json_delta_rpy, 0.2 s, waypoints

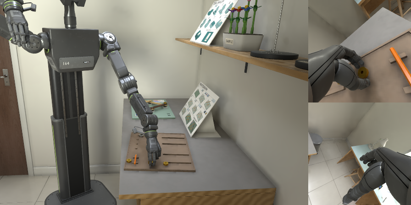R 453 -307 581, 0 0 -100, 100 0 0, 81, tips 13 -10 103, 18 89 104, 3 90 105, -11 90 102, -24 88 86. L 629 155 22, 0 0 -100, -93 37 0, 34, tips 13 -16 105, 20 -62 105, 6 -63 105, -8 -34 56, -18 -33 50. Base. Camera 1471 -465 657, -76 57 -30, 59 81 3

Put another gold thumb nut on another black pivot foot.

{"right": {"position": {"x": -0.5, "y": 0.7, "z": 0.2}, "rotation": {"roll": -0.1, "pitch": -0.1, "yaw": 0.0}}, "left": {"position": {"x": 0.0, "y": 0.1, "z": -0.1}, "rotation": {"roll": -0.1, "pitch": 0.0, "yaw": 0.5}, "grip": 0.34, "thumb": {"thumb_x": 0.0, "thumb_y": -4.5, "thumb_z": 0.0}, "index": {"index_x": 0.0, "index_y": 4.0, "index_z": 0.0}, "middle": {"middle_x": 0.0, "middle_y": 3.5, "middle_z": 0.0}, "ring": {"ring_x": 0.0, "ring_y": -0.1, "ring_z": -0.6}, "little": {"little_x": 0.2, "little_y": 0.1, "little_z": 0.0}}, "base": {"forward": 0.2, "left": 0.0, "turn_left": 0.0}}
